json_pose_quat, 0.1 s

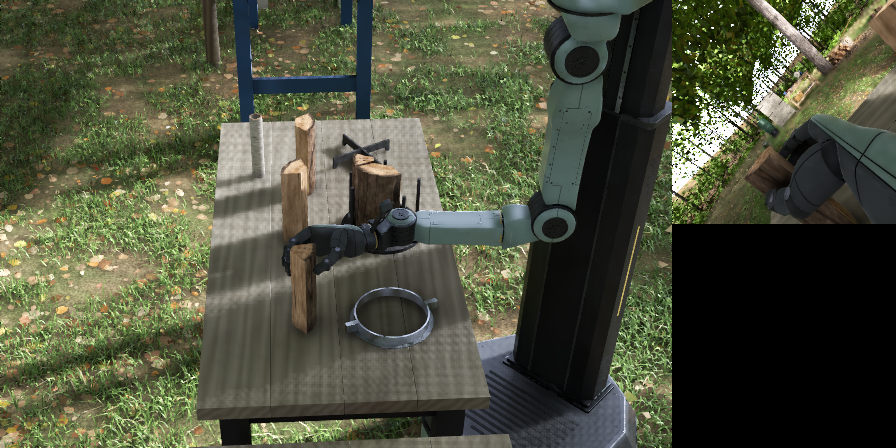R 561 -297 160, 96 29 -3, 29 -96 0, 49, tips 21 21 149, 27 89 150, 5 89 150, -16 89 145. Base. Camera 1647 841 1412, -58 -56 -59, -69 72 0
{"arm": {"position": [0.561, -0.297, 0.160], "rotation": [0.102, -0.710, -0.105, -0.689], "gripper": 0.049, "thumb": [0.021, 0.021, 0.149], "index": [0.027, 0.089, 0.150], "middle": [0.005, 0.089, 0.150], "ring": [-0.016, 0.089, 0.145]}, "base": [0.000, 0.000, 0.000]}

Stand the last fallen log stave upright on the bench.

{"arm": {"position": [0.560, -0.297, 0.159], "thumb": [0.020, 0.021, 0.149], "index": [0.027, 0.090, 0.150], "ring": [-0.016, 0.090, 0.145]}}
